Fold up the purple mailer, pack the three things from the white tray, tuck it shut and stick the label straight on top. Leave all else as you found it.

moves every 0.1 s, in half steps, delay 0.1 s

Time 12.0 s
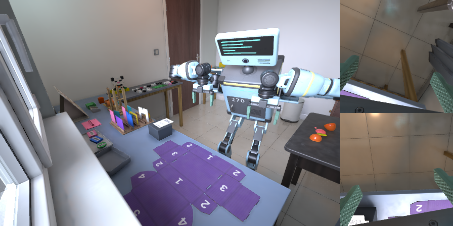C524 R545594484500600500578500437110e507551550 L610599428500600499578500437110e681557403

hold
R500496500 L500496500
R500486500e496512493 L500486500e495510497
R500474500e495514487 L500474502e491510496
R500466500e495506489 L500466500e491498498
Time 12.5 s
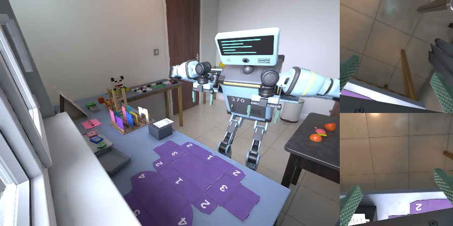C524 R545592484500600500578500437110e506552549 L610596428500600499578500437110e680558403

R500456500e500492490 L500456500e494486499
R500448500498500500500e502486489 L500448500e490484502
R500448500e504478491 L500448502e492476502
R500454500e504476491 L498454500e495474503
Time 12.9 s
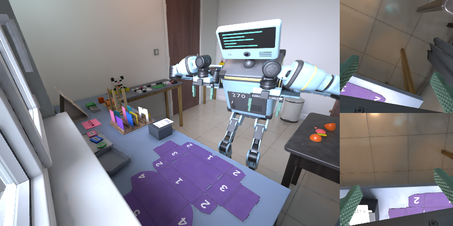C524 R545582484500600499578499437110e506551547 L610586428499600499578500437110e679556403

R500454500e504474491 L500456500498500500500e495472505
R500454500e505470493 L500454500e497470505
R500456500e505468495 L500456500e499466504
R500456500500500502500e505468497 L500456500e497464507
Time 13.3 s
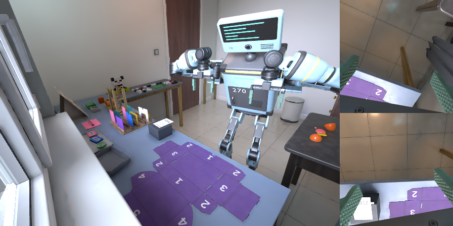C524 R545572484500600499578499437110e507546546 L610576428499600498578500437110e677550404

R500452500e505466495 L500454500e497464507
R500454500e505466497 L500452500e499464506
R500454500e506464499 L500452500e499462506
R500456500e506468499 L500458500e499466506
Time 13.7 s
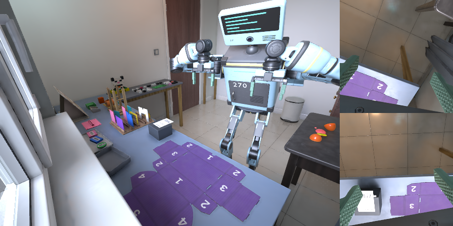C524 R545562484499600499578500437110e508538545 L610566428499600498578500437110e677542405

R500460500e506470501 L500462500e501468506
R500462500e507468503 L500462500e502468508
R502458500e509466502 L500458500e502464510
R500460500e511468502 L498460500e503462512
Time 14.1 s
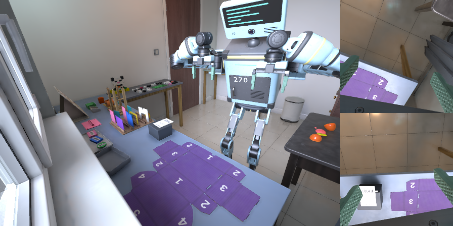C524 R545553484499600499578500437110e510531545 L610557428499600498578500437110e677534407

R500470500e510470506 L498470500e505466513
R500484500502500498500e507484505 L500484500502500500500e504480509
R498498498e504500499 L500498500e501500506
R498504498
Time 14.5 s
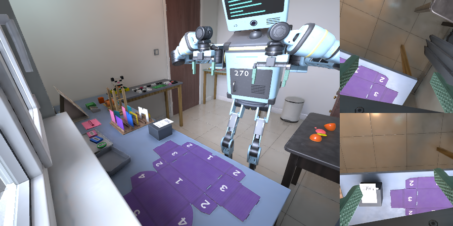C524 R545548484500600500578500437110e512525545 L610552428500600499578500437110e677528409

hold
hold
hold
L500498500
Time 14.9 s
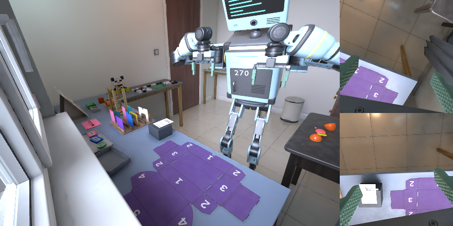C524 R545548484500600500578500437110e512526545 L610552428500600499578500437110e677529409

B504499501
B511495502
B520491504
B530488505
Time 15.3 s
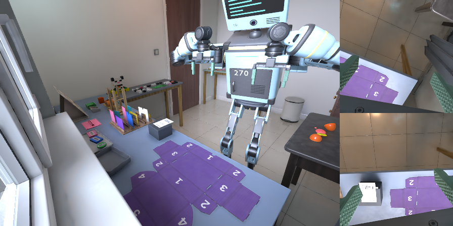C524 R543547483500600500578500437110e510526544 L608552426499600499578500438110e676529408

B539485507
B547481509
B553479510
B557477510
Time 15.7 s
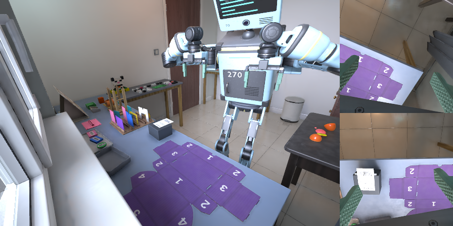C524 R527548471500600500579500439110e495526533 L594552416499600499580500440110e664529400

B561475511
B563475512
B564475512
B564475512
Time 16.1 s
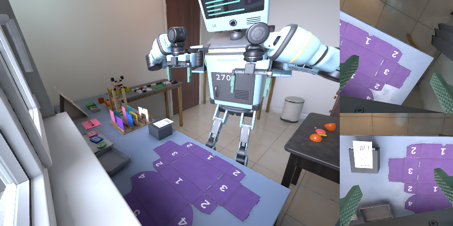C524 R505548453500600500581500442110e472526514 L573552400500600499582500442110e645529387

B561475512
B558477511
B554478510
B548481509
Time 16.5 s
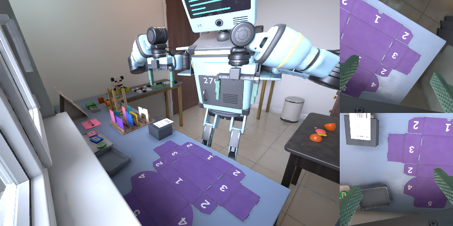C524 R483548434500600500583500445110e448526493 L554552384500600499584500445110e625529373

B541484508
B533487506
B524490504
B514494503
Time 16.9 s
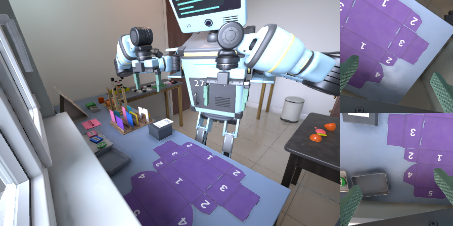C524 R470548421501600500584500447110e432526479 L542552372500600499585500447110e612529363

hold
hold
hold
hold
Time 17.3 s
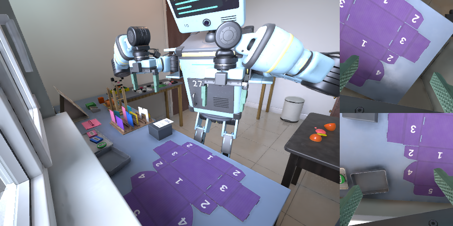C524 R469548420500600500585500447110e429526476 L541552371500600499585500447110e609529361

R498502498
hold
hold
hold
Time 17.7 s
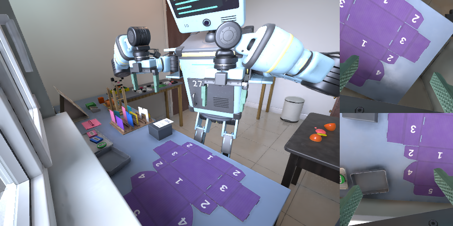C524 R469548420500600500585500447110e429526476 L540552371500600499585500447110e610529361

hold
L497502503502500502500
L493502508505500503500
L491504514507500505500e502500500
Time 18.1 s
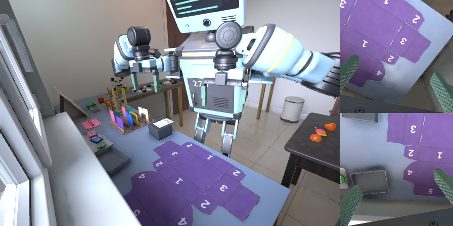C524 R469548420500600500585500447110e429526476 L540552372499600500585501447110e609529361

L488504521511500506500e504500499
L485504526516498509500e502502500
L480504531519498510500e506504501
L477504538523498511500e506504501
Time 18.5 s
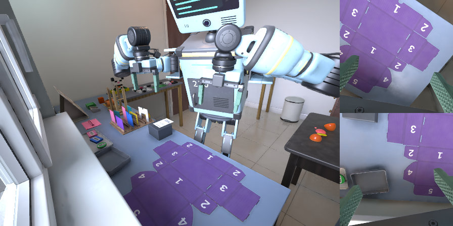C524 R469548420500600500585500447110e429526476 L537553376494599510585510448110e610529361

L475502544525496513500e506504501
L474500549530494514500e506508499
L471492553534494515500e506508499
L467488556538492516500e508508500
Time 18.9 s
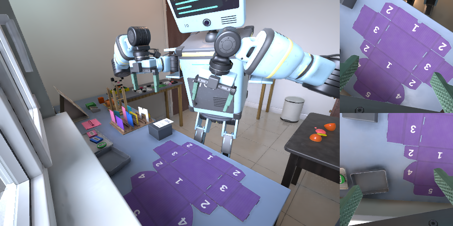C524 R469548420500600500585500447110e429526476 L532553386484594529585528455110e611530361

L465478557541488518500e508506500
L466472559545486517500e510508500
L463466557550484516500e508510500
L460454552552480515500e511508502
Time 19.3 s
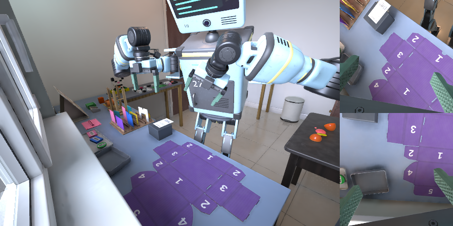C524 R469548420500600500585500447110e429526476 L524549399469578554583550475110e612532361

L461448545556476512500e511510502
L459440538559474510500e510512500
L456434524561472507500e508512500
L453430510565468506500e513512501
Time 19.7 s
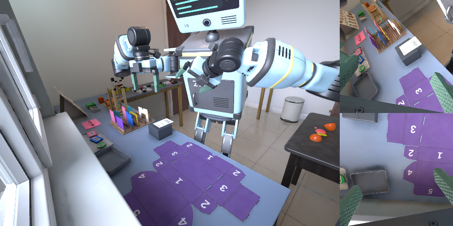C524 R469548420500600500585500447110e429526476 L516537408452548574579559513110e614533361

L452428494566464504500e513510501
L452434478567462500500e513512501
L452438459569462497500e511512502
L452446441572458494500e513512501
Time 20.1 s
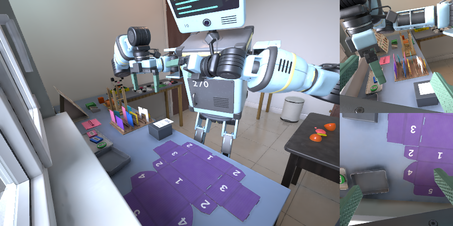C524 R469548420500600500585500447110e429526476 L505522406432510573569543558110e616535361

L453462424574456490500e513514501
L458478411573456486500e513514501
L464494399572454482500e513512503
L468518390571452478500e513512503
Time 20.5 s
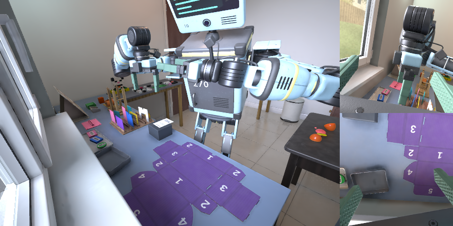C524 R469548420500600500585500447110e429526476 L496515389412484545546496589110e619538361

L476538389571452476500
L486562386570452473500
L497578392569454471500e513510501
L507594402567454467500e511512502
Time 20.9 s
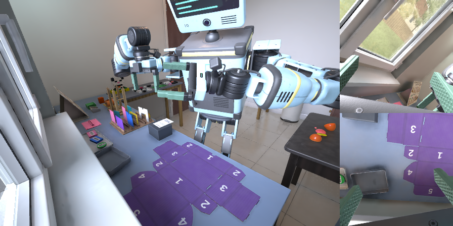C524 R469548420500600500585500447110e429526476 L491524365401489504510444582110e621540362

L521612416564454464500
L533618427561456462500
L545628441559458461500e511510504
L554630456555458459500
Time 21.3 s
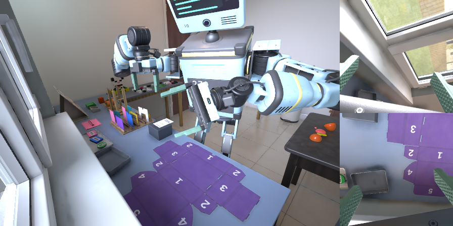C524 R469548420500600500585500447110e429526476 L496548347406521473469416544110e624541363

L563626470552460458500
L573616476548462459500
L578602481544464458500e509502502
L581592488540466459500
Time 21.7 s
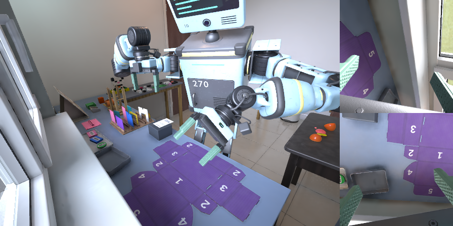C524 R469548420500600500585500447110e429526476 L510574341427559464438422498110e626543363

L582580499537470461500
L581570507535472462500
L581558513533474462500
L578548518529478465500
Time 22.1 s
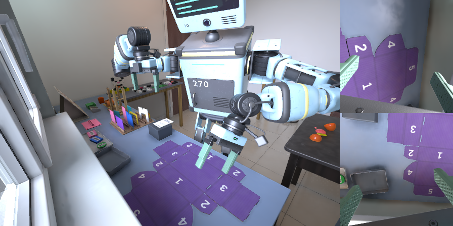C524 R469548420500600500585500447110e429526476 L528591341456585471423448464110e628543364

L572540521528482467500
L564532523526484470500
L558524524523486473500
L553518525520488477500
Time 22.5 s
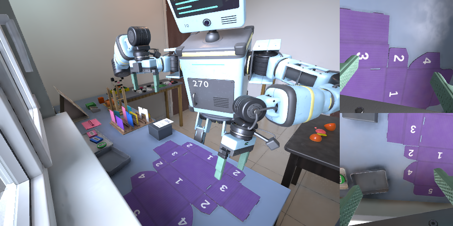C524 R469548420500600500585500447110e429526476 L543599345480597485420475445110e629543364

L546512523516490480500
L539510520515492482500
L530506514513494485500
L523504511510496488500
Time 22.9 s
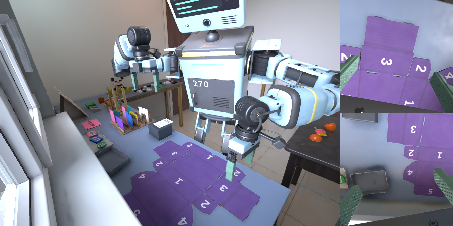C524 R469548420500600500585500447110e429526476 L552602350495600496422493438110e630542364

L516502509507496492500
L509502504503498495500
hold
L500500500
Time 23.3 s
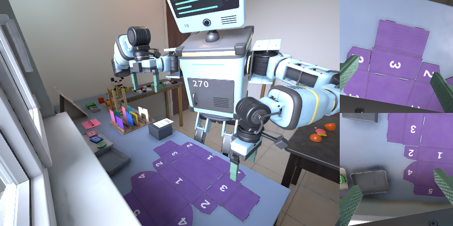C524 R469548420500600500585500447110e429526476 L555602351500600500423500436110e630542364

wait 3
R504502499500502498500
R508504498499504496500
R514504499498506492500
R522504499499508488500e498504502
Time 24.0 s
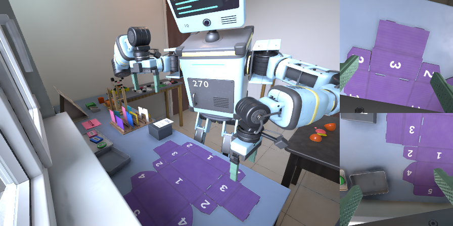C524 R470548419502600499584498446110e429526476 L555602351500600500423500436110e630542364

R528506498499510484500e497502505
R532508497500512482500e497500507
R538508498499516478500e497506507
R547504498500520473500e497508507
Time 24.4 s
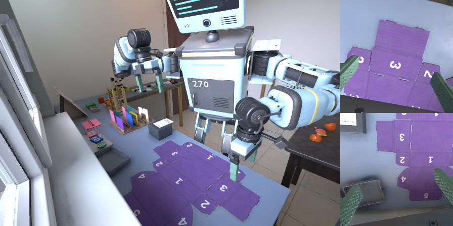C524 R475549419512599498579489440110e428527477 L555602351500600500423500436110e630543364

R553506499504522471500e497512505
R557498500505526466500e496508509
R562496501508528463500e494510511
R564490502511532459500e496510511
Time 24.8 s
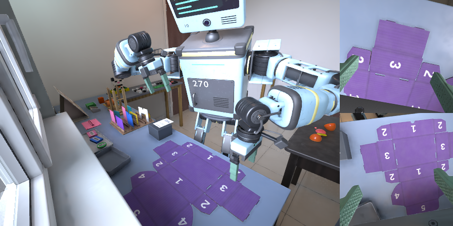C524 R486550419533594496564475427110e428529478 L555602351500600500423500436110e630543364

R568484502515534456500e496514511
R568478502520536453500e496514511
R567470500526538449500e494514511
R566462500531540446500e495514513
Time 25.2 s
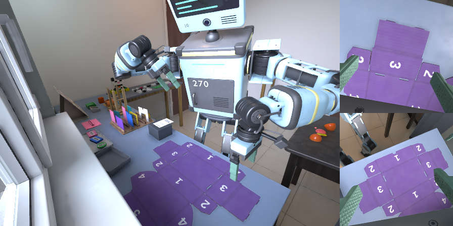C524 R501547419559580494534468412110e427531481 L555602351500600500423500436110e630542364

R563454497537542445500e495514513
R556446494545544443500e495514515
R547442490552542439500e495516515
R537438484556542437500e496516517
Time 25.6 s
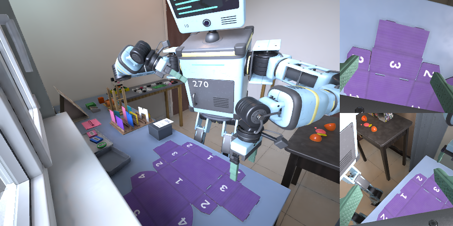C524 R514537418584553489494489401110e426534483 L555602351500600500423500436110e630543364

R528438478562542435500e496518517
R514436472566540435500e496516519
R503438465569536432500e496516517
R490442455569534430500e497516515
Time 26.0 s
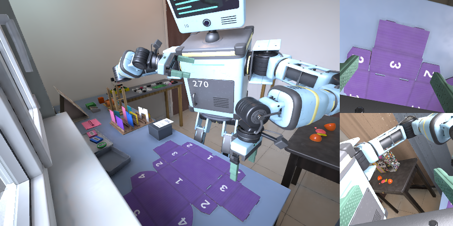C524 R520524413596517476471541413110e425537487 L555602351500600500423500436110e630543364

R480454447567534432500e497516513
R471464443563534433500e498514511
R464482438558532438500e499514506
R457498436553534443500e501512504
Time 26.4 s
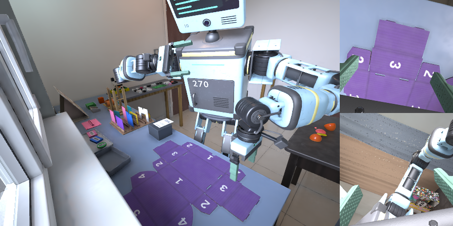C524 R516514403587486452488587452110e425539489 L555602351500600500423500436110e630543364

R453516433554536449500
R449540435555536453500
R448556442557536459500e502510500
R450576449559536463500
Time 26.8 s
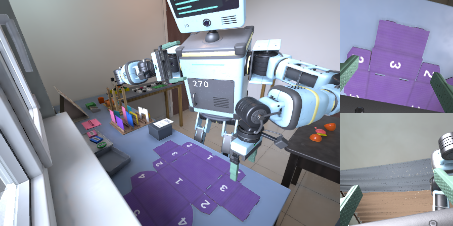C524 R506517389564481425518598490110e425541490 L555602351500600500423500436110e630543364

R451594462561536468500
R454608475563536472500e502508500
R459614492564534476500e502508500
R467620507563532480500e502506498
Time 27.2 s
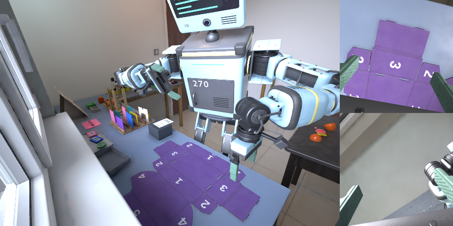C524 R496537381539506408544587524110e425543490 L555602351500600500423500436110e630542364

R470624523563530486500e502504498
R476622538563526488500e502504498
R480616551563524490500e502506498
R483608561560522495500
